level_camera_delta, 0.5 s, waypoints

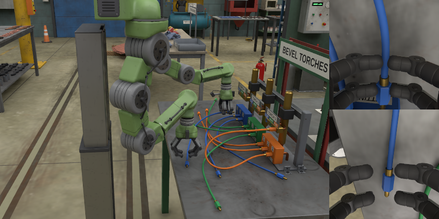R 99 702 1277, 0 100 -5, 100 0 1, 22, tips 18 -19 131, 18 19 130, -18 19 131, -18 -19 131. L 358 702 1774, 4 100 -8, -10 9 99, 3, tips 18 10 129, 18 -9 129, -18 -14 129, -18 13 129. Base. Camera 738, 0 36 93, 100 -1 0

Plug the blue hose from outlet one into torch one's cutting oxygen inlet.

R504526516501480500501t501500500i500500500m500500500r500500499 L514500500500500500497t500486490i500522485m500522486r500478486 B500500500
